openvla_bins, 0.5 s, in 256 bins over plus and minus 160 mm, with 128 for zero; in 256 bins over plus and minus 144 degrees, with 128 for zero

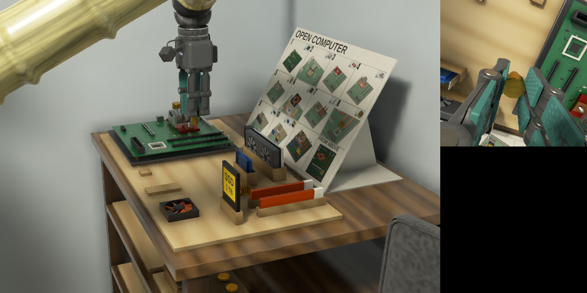R -55 -88 1378, 1 94 34, -44 -30 85, 21. Camera 544, -1 -94 -35

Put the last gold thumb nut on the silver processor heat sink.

115 106 225 128 102 118 1
